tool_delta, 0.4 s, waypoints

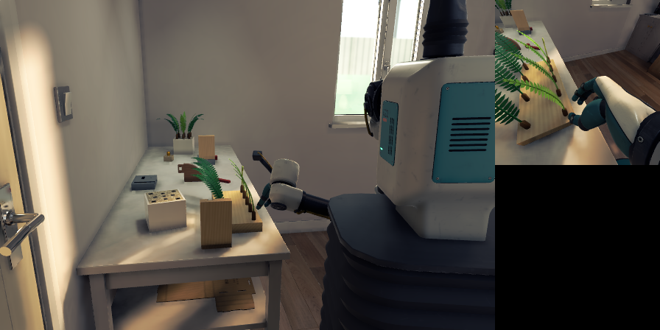R 54 410 1043, -48 82 31, 51 -2 86, 25, tips 15 27 124, 23 67 125, 6 67 125, -10 40 66, -22 39 60. Base. Camera 1269, 0 26 97, 100 -1 0

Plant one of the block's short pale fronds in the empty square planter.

R501500551500498500501t500500500i500500500m500500500r500500500l500500500 B500500500
